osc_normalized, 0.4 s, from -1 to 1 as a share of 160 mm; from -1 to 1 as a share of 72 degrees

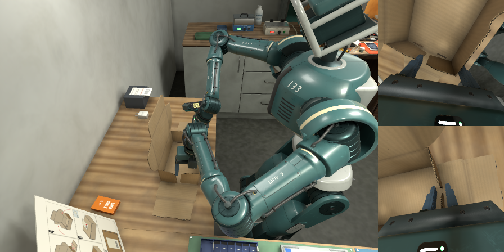R 460 -126 38, 50 -3 -87, -6 -100 0, 22. L 433 100 64, 14 0 -99, -98 -12 -14, 85. Base. Camera 357 690 798, 9 -76 -65, -100 -9 -4

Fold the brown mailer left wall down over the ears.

[0.000, 0.019, -0.011, 0.001, -0.004, 0.000, 1.00, 0.006, -0.001, 0.017, -0.002, 0.001, 0.000, -0.67, 0.000, 0.000, 0.000]
